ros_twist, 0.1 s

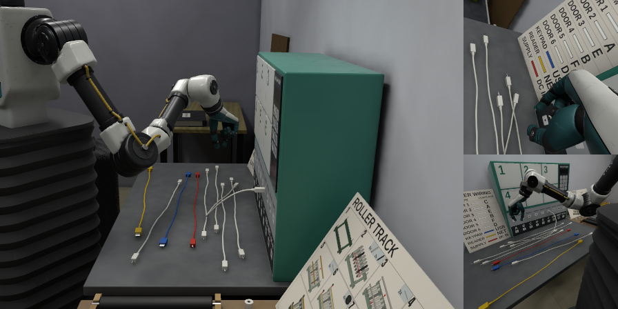R 456 -346 997, 1 -1 -100, 100 1 1, 12, tips 15 28 124, 15 66 125, 7 44 74, -10 40 66, -21 39 60. Base. Camera -676 -1223 1386, 77 57 -28, 60 -80 2

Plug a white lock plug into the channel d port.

twist: {linear: {x: 0.020, y: 0.004, z: -0.055}, angular: {x: 0.36, y: 0.02, z: -0.61}}
gripper: {position: 0.009}
thumb: {thumb_x: 0.001, thumb_y: 0.018, thumb_z: 0.000}
index: {index_x: 0.001, index_y: -0.035, index_z: -0.013}
middle: {middle_x: 0.000, middle_y: 0.000, middle_z: 0.000}
ring: {ring_x: 0.000, ring_y: 0.000, ring_z: 0.000}
little: {little_x: 0.000, little_y: 0.000, little_z: 0.000}
cmd_vel: {linear: {x: 0.000, y: 0.000}, angular: {z: 0.00}}
